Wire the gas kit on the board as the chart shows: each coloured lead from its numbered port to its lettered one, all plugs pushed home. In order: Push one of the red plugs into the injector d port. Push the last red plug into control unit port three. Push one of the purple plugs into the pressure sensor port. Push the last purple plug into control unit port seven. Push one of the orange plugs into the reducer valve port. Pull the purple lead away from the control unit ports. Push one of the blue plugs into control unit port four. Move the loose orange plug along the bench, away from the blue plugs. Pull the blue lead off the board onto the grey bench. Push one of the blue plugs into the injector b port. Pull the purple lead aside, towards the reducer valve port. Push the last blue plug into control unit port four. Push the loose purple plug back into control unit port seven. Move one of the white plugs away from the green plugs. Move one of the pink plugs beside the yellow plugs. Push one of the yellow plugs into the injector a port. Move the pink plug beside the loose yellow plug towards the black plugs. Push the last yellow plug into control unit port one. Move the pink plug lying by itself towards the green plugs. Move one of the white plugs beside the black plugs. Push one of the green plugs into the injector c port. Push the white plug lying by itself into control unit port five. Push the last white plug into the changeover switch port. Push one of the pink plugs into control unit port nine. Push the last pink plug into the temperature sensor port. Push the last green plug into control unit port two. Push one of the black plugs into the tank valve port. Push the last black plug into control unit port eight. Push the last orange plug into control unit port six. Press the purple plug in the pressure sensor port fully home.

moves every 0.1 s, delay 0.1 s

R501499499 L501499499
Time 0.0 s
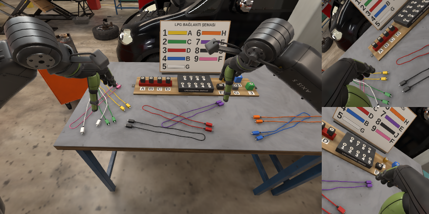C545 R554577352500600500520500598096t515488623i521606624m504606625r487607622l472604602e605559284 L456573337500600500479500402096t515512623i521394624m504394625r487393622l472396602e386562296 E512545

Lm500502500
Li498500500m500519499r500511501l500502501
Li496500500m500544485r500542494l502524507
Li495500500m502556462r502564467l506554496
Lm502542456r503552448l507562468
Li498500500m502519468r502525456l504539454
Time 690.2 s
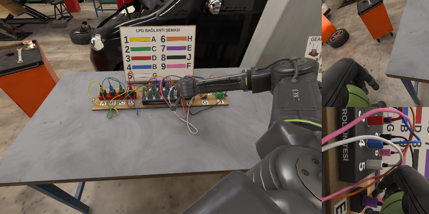C545 R536623401557572541441500581012t515528624i515566625m506543574r490540566l479539559e585553331 L372583261512599511568500427011t515472624i515434625m506457575r490460566l478461559e384550161 E467545

R485478488
R482472486
R481468485
R482463486e494487503
R485462488e496486502
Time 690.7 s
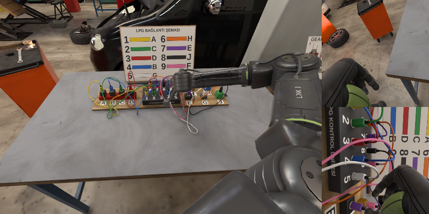C545 R527610395556572541441500581012t515528624i515566625m506543574r490540566l479539559e583550332 L372583261512599511568500427011t515472624i515434625m506457575r490460566l478461559e384550162 E467545

R491475493e498490501
R498491497
hold
hold
hold
hold
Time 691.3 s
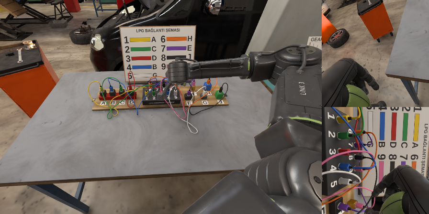C545 R523600392557572541441500581012t515528624i515566625m506543574r490540566l479539559e582546333 L372583261512599511568500427011t515472624i515434625m506457575r490460566l478461559e384550161 E467545

hold
R501499499
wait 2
R501492499
R502485499
R504479497
R509478494
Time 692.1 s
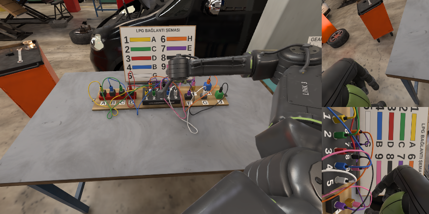C545 R524596391557572541441500581012t515528624i515566625m506543574r490540566l479539559e583545332 L372583261512599511568500427011t515472624i515434625m506457575r490460566l478461559e384550161 E467545

R520483486499500502500
R531491479498499503500
R539494475497499504500
R543495473496499506500
R543495473495499507500
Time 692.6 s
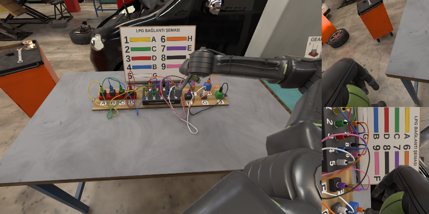C545 R538590382552576539440500580012t515528624i515566625m506543574r490540566l479539559e597547322 L372583261512599511568500427011t515472624i515434625m506457575r490460566l478461559e384550161 E467545

R543495472494499507500
R542495473494499506500e530525448
R542495473495498506500
R542495473495498506500
R543495473494499506500
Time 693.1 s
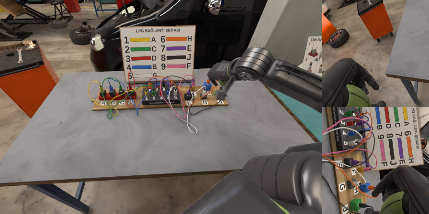C545 R560588367540585533438500578012t515528624i515566625m506543574r490540566l479539559e616560294 L372583261512599511568500427011t515472624i515434625m506457575r490460566l478461559e384550162 E467545

R543495473494499506500e507524450
R543496473494499506500e502524454
R542496474494499506500e500519457
R542496474494499506500e497514464
R541496475494499506500e496512469
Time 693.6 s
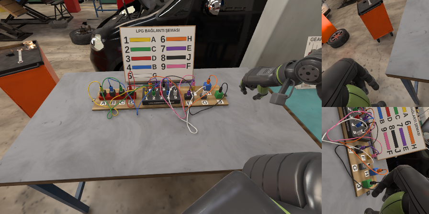C545 R583586352529593525436500577012t515528624i515566625m506543574r490540566l479539559e619572267 L372583261512599511568500427011t515472624i515434625m506457575r490460566l478461559e384550162 E467545

R537496477495499506500e496508476
R528496483495499505500e498504484
R518498489496499503500e499501493
R508499496
hold
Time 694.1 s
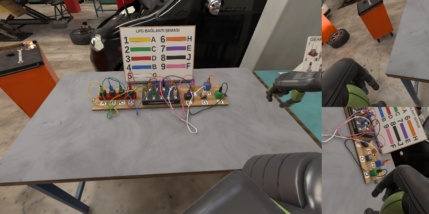C545 R598584341520596518434499575012t515528624i515566625m506543574r490540566l479539559e617576256 L372583261512599511568500427011t515472624i515434625m506457575r490460566l478461559e384550162 E467545

hold
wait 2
R499500501
R498500502
hold
hold
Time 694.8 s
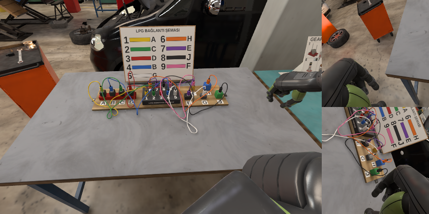C545 R598584342520596517434500575012t515528624i515566625m506543574r490540566l479539559e617576256 L372583261512599511568500427011t515472624i515434625m506457575r490460566l478461559e384550162 E467545

hold
hold
hold
hold
hold
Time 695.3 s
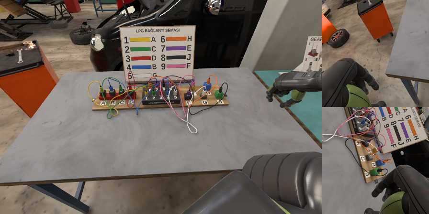C545 R598584342520596517434500575012t515528624i515566625m506543574r490540566l479539559e617576256 L372583261512599511568500427011t515472624i515434625m506457575r490460566l478461559e384550162 E467545

hold
hold
hold
hold
hold
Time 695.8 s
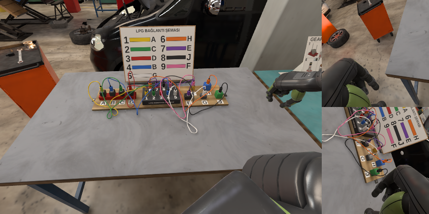C545 R598584342520596517434500575012t515528624i515566625m506543574r490540566l479539559e617576256 L372583261512599511568500427011t515472624i515434625m506457575r490460566l478461559e384550162 E467545

done
